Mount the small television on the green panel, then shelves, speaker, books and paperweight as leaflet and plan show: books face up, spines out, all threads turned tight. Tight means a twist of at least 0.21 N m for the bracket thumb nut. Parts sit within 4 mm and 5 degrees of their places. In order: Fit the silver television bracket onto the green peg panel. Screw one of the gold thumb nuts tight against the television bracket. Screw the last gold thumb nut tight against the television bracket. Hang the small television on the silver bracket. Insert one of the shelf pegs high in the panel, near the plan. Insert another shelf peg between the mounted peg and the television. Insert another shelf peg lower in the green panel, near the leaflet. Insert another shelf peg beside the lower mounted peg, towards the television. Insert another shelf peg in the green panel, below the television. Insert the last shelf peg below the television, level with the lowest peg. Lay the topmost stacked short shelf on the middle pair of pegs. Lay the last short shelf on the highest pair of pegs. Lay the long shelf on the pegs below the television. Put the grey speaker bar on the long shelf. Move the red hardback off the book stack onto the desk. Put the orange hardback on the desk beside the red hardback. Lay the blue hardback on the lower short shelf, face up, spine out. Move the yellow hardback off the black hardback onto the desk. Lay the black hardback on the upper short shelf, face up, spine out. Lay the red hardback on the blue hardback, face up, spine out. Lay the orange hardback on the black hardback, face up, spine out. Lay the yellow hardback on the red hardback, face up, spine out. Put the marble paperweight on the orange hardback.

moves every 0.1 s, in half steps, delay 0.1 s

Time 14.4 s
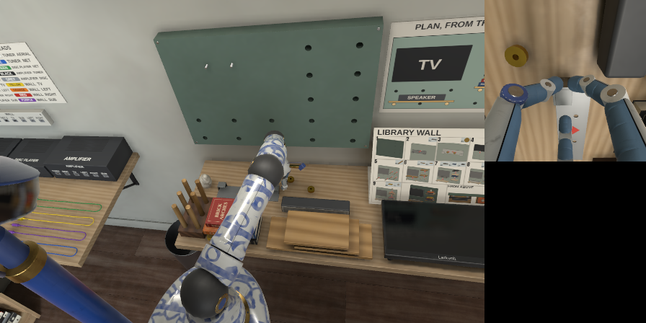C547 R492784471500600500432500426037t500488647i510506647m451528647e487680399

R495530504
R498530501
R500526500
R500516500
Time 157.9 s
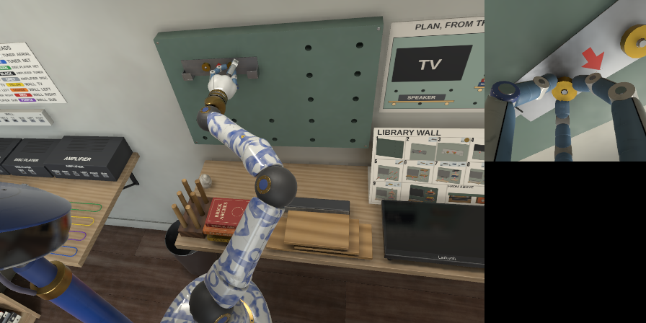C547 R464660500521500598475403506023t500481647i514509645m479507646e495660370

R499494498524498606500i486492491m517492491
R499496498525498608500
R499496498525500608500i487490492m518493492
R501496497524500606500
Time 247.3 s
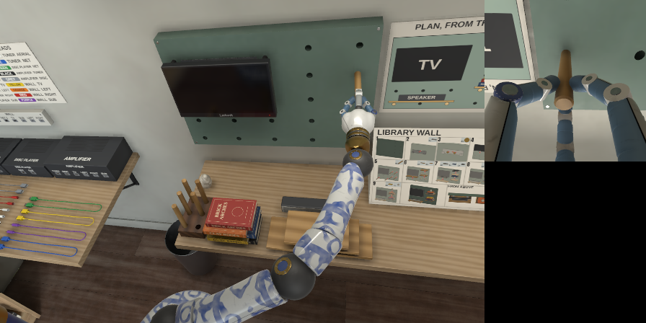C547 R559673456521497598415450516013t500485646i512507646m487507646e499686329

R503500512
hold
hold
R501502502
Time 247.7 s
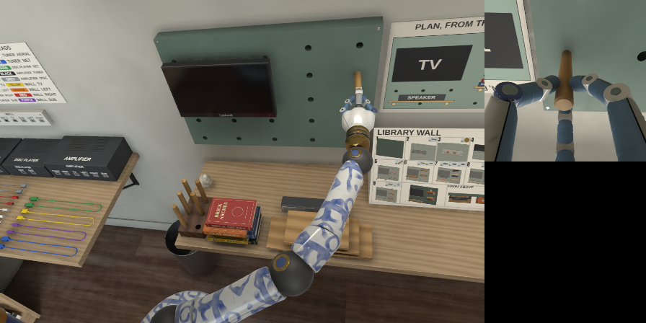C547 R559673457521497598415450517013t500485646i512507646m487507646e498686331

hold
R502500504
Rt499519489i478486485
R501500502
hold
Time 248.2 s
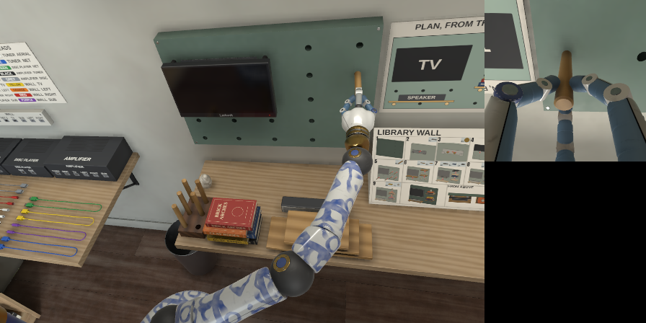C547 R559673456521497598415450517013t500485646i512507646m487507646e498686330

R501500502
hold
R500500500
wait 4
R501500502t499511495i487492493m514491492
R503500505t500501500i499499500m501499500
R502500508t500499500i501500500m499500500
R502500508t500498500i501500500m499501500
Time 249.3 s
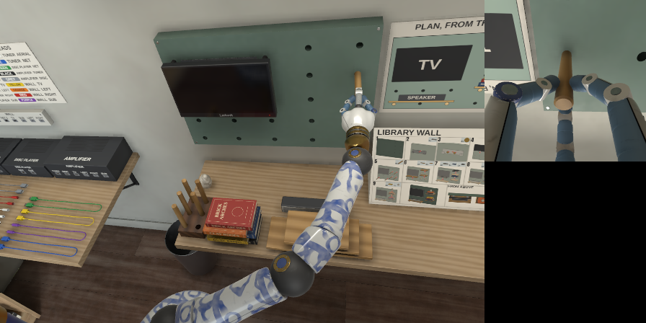C547 R559673456521497598415450517015t500484646i513507646m487508647e498686330

Rt500498499i501501499m499501499
Rt500498499i501501499m498501499
Rt500492500i508505499m492504499
Rt500487501i513508500m488507500
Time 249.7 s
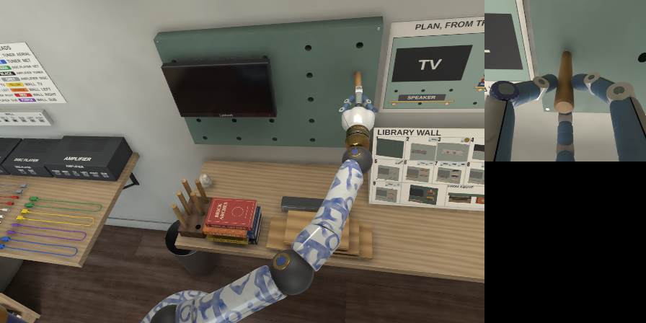C547 R560673457521497598415450517020t500481646i515508646m485509646e498686331

Rt500490501i511507501m490506501
Ri506504501
Rt500498500
hold
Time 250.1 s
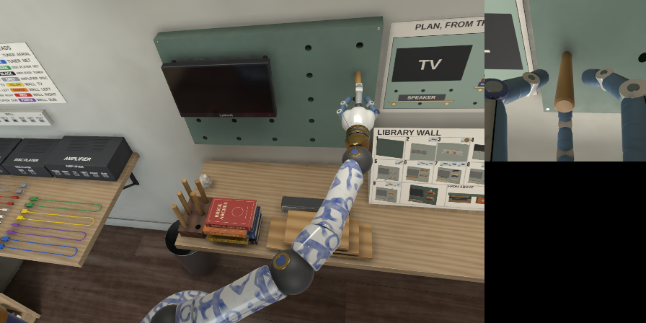C547 R560673457521497598415450517044t500470647i526515647m474515646e498686331

R498500490
R493500468
R489498445
R490498436
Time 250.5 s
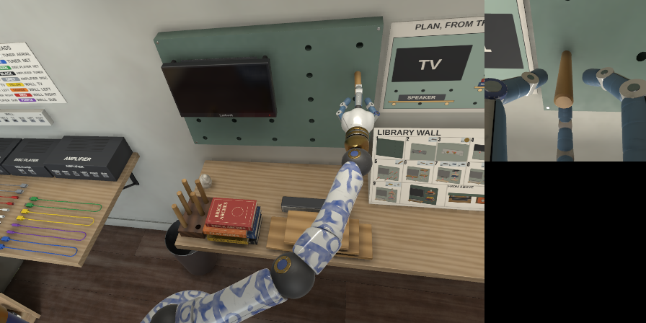C547 R559673455521497598415450517046t500469646i526515647m474515647e499686327

R482502444487498502500
R471506458465498506500
R451510472447498510500
R431518482438500514500
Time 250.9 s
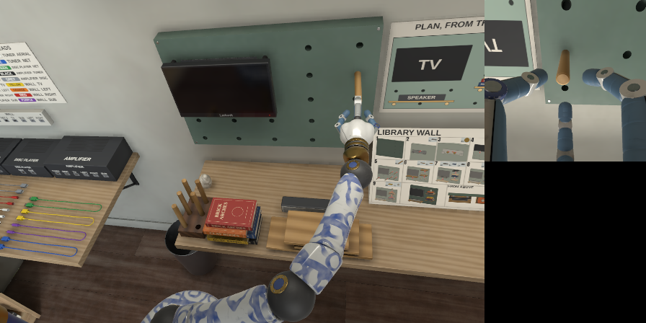C547 R555674443521508597416450522046t500469646i526516647m473515647e495676315

R416524487438502514500
R405526492443502511500
R402528498449500509500
R402530502453500509500
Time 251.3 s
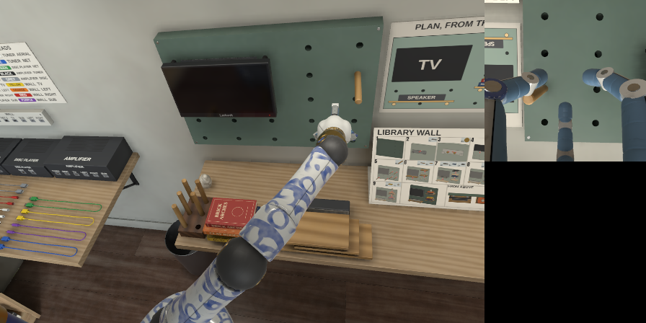C547 R537681440518549585420457542046t500469646i526516647m473515647e474652323

R401532505458500509500
R399534506460500508500
R400536508461500507500
R401538510463500506500
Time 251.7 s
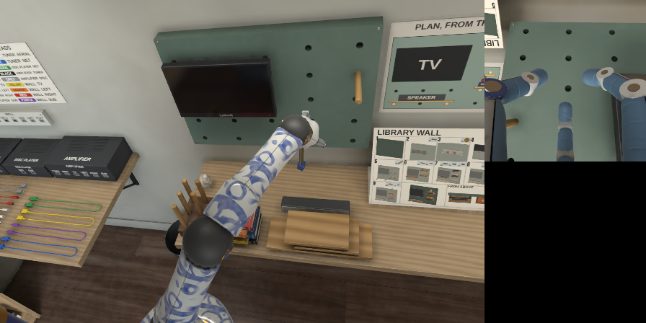C547 R516689440514574566423467554046t500469646i526516647m473515647e461644331

R401538510464498508500
R401538510466498507500
R402540509466500507500
R402540509466500507500
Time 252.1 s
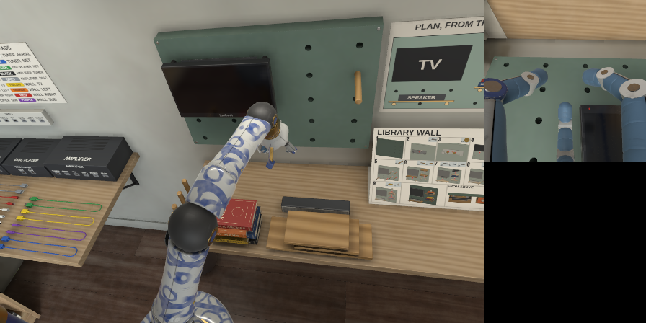C547 R494697441510589545424478561046t500469646i526516647m473515647e453643339

R403542511468498507500
R403542511468498507500
R402542509469500508500
R404544508470500507500
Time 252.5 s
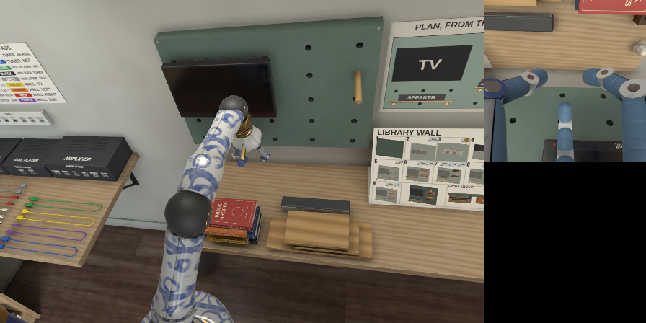C547 R473707442505597522424490564046t500469646i526516647m473515647e450646349

R406546507474498506500
R406548507480500505500
R405550505486500504500
R406548503
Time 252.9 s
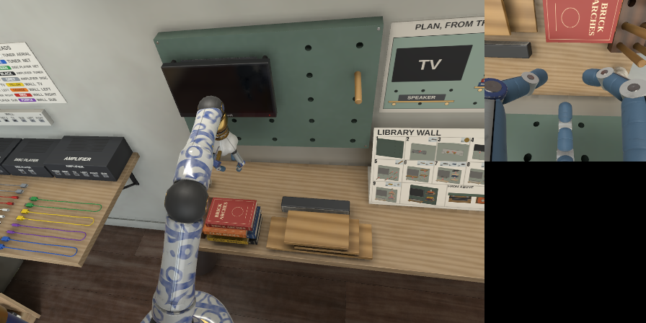C547 R452717443501600503425499566046t500469646i526516647m473515647e446651360

R408550502
R408552502
R411554500e481508516
R417554497e484510517
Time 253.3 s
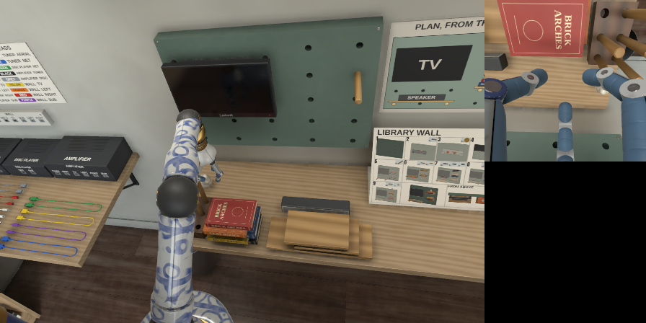C547 R431728443501600500425501566046t500469646i526516647m473515647e440652364

R426550498e480508518
R437544497
R449540495
R462532494
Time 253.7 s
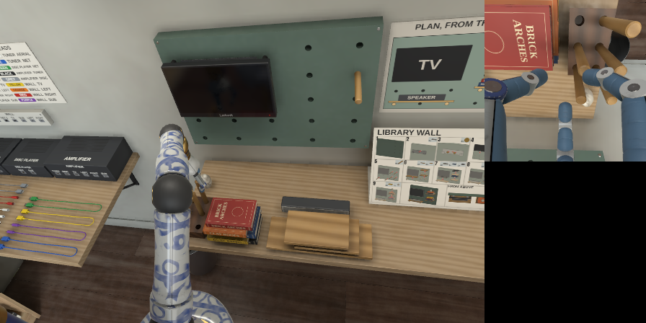C547 R415739443501600500425501566046t500469646i526516647m473515647e435654368

R474522497
R488510499
R497502499
hold
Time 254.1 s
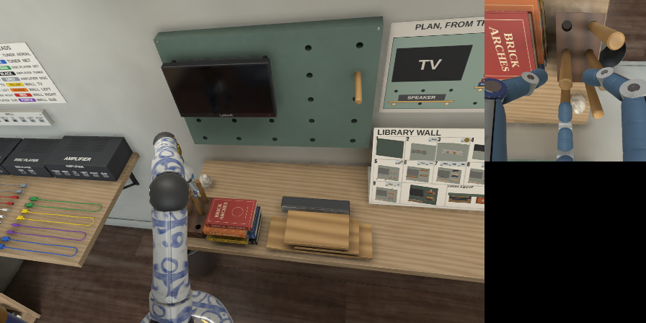C547 R409745442501600500425501566046t500469646i526516647m473515647e433655369

hold
R502512510
R503522521501498502500
R501518517
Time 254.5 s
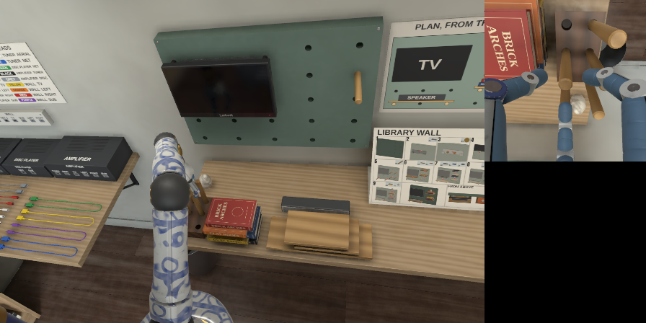C547 R409746443500600500424500565046t500469646i526516647m473515647e433655370

hold
R499498498500500500500
hold
hold
R500518500t500503500i497498500m503498500
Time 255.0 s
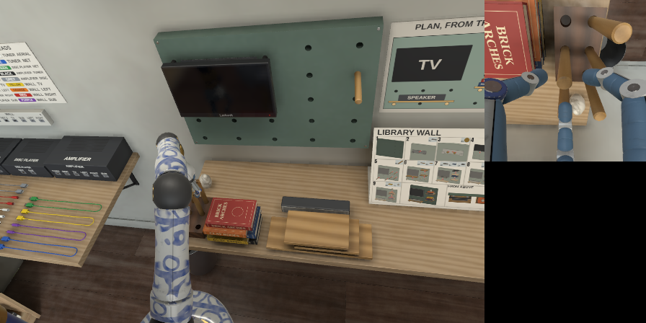C547 R409748445500600500424500565046t500469646i526516647m473515647e434657372

R500538500t500505500i495497500m505497500
R500542500
R500534500t500505500i495497500m505497500
R502520499t500505500i495497500m505497500
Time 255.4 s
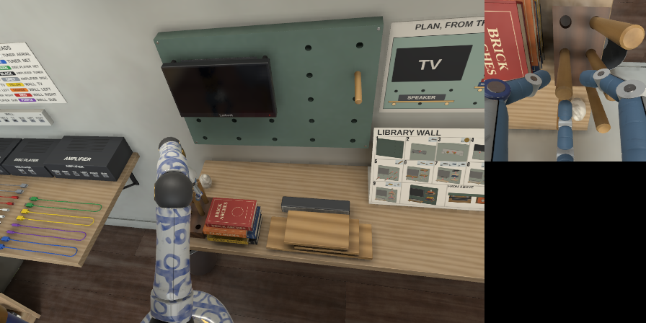C547 R409754445500600500424500565037t500473646i523513647m477513647e434659374

Rt500505500i495497500m505497500
Rt500505500i495497500m505497500
Rt500505500i495497500m505497500
Rt500505500i495497500m505497500
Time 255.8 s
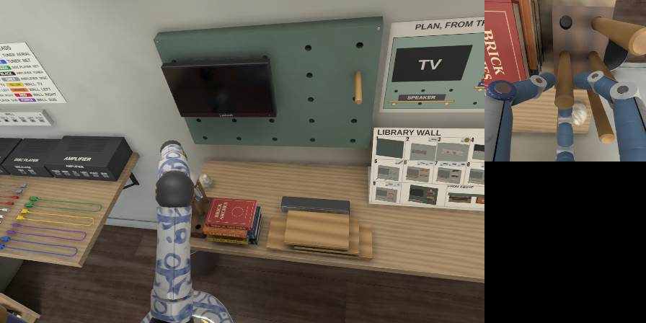C547 R409757445500600500424500565025t500479646i517510647m483510647e434660375

Rt500505500i495497500m505497500
Rt500505500i495497500m505497500
Rt500507497i490494495m510494495
Rt500514492i481489487m519489487
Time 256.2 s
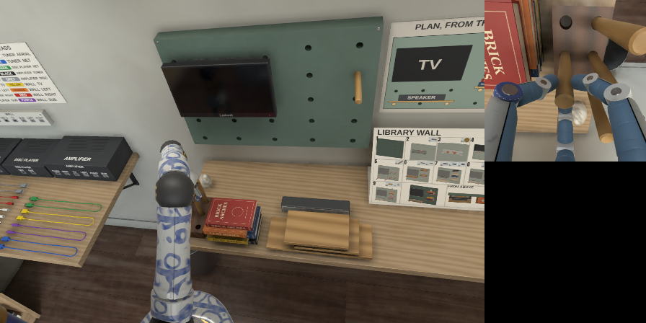C547 R409757445500600500424500565017t500483647i514508648m486508648e434660375

Rt500520488i474485480m526485480
Ri476486482
Rt500519489m524486482
R500496500
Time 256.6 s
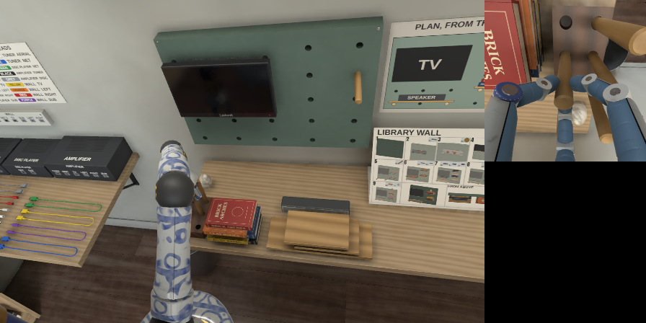C547 R409757445500600500424500565013t500484646i512507646m487507646e434660375

R500474500
R500448500
R503432501
R505426502
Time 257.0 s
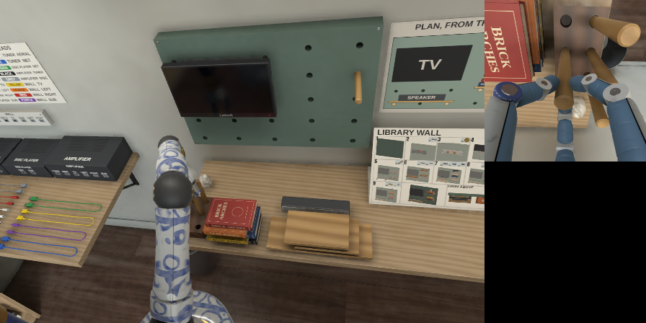C547 R409749445500600500424500565013t500484646i512507646m487507646e434658373

R519418511
R535412519
R551412518
R562416515
